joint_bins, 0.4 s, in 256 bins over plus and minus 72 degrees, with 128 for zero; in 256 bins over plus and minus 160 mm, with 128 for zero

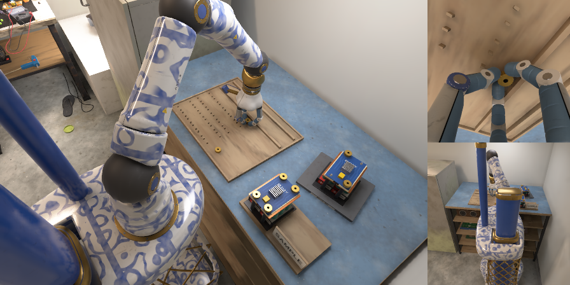R joints -31 43 -21 100 22 41 3, 521 129 875, -1 0 -100, 100 -7 -1, 12, tips 0 -6 145, 16 8 146, -16 9 146. Torso joints 567. Base. Camera 16 -317 1597, 38 48 -79, 79 -61 2

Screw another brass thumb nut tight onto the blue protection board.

128 128 128 130 128 127 128 0 128 128 128 128 128 128 127 129 128 128 128 128 128
